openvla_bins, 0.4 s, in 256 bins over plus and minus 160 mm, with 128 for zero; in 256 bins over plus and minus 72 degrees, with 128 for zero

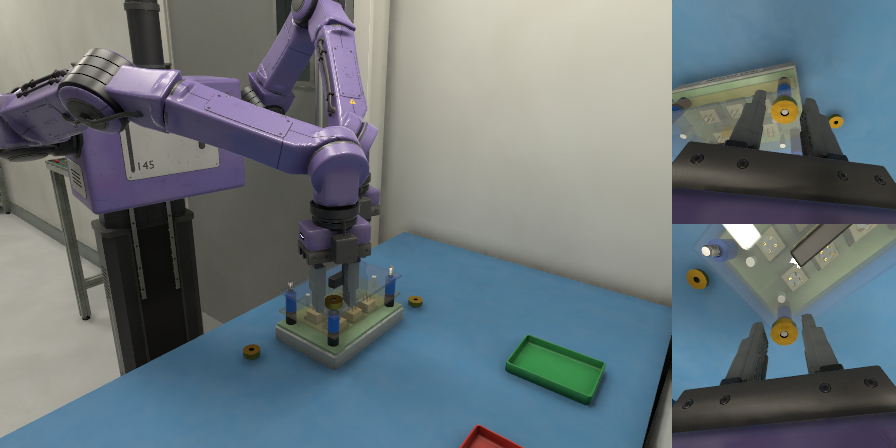R -3 112 690, -1 94 35, 93 -12 35, 39. L 25 52 859, -1 94 35, 88 -16 44, 39. Base. Camera 457, 1 -94 -35

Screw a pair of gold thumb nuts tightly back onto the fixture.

128 128 128 129 42 96 105 128 128 128 129 42 96 106 128 128 128
